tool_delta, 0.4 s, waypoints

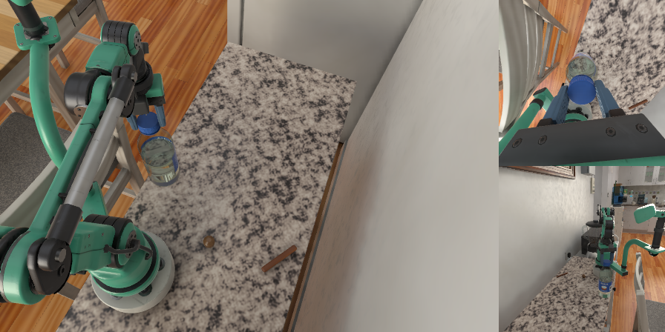R -149 514 376, 1 100 0, 98 -1 19, 37. Camera 1534, 5 87 49, 100 -6 0

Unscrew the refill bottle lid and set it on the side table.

R500499506500500500490
